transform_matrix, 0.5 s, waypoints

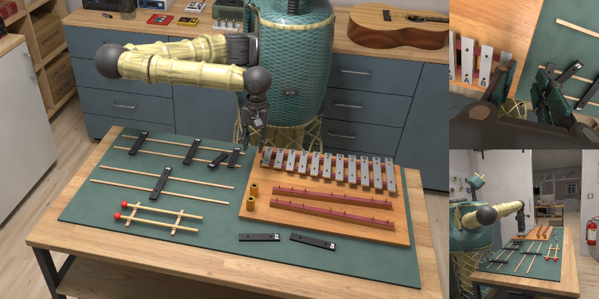R 535 -158 118, 0 1 -100, -22 -97 -1, 37. Base. Camera 1680 -252 977, -79 0 -61, -1 100 1
matrix: 0.975 -0.224 0.002 0.535 -0.224 -0.974 0.006 -0.158 0.001 -0.006 -1.000 0.118; gripper: 0.037
base: 0.000 0.000 0.000

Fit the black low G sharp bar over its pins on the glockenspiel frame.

matrix: 0.975 -0.224 0.003 0.576 -0.224 -0.975 0.004 -0.325 0.002 -0.005 -1.000 0.120; gripper: 0.056
